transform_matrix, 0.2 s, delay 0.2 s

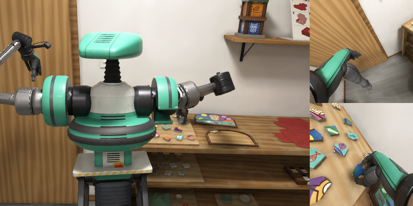R 548 -431 27, 2 0 -100, 93 37 2, 28, tips 14 16 125, 15 74 126, 6 43 74, -10 40 66, -21 39 59. L 447 373 329, 1 0 -100, -100 0 -1, 96, tips 15 12 123, 21 -106 124, 4 -106 125, -13 -107 122, -28 -104 102. Base. Camera -942 15 681, 93 -17 -33, -16 -99 5
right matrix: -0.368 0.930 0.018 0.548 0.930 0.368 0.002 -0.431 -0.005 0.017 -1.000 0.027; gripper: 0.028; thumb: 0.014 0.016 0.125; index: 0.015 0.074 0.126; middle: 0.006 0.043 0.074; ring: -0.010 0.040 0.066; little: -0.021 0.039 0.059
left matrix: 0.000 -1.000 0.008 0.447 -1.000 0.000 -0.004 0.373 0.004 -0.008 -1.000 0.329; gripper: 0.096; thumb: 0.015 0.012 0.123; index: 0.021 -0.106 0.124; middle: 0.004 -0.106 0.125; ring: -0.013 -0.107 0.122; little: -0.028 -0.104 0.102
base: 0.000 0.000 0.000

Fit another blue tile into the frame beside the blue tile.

right matrix: -0.464 0.885 0.021 0.528 0.886 0.464 0.004 -0.446 -0.007 0.020 -1.000 0.066; gripper: 0.012; thumb: 0.016 0.025 0.123; index: 0.016 0.064 0.124; middle: 0.006 0.043 0.069; ring: -0.010 0.040 0.061; little: -0.020 0.040 0.055
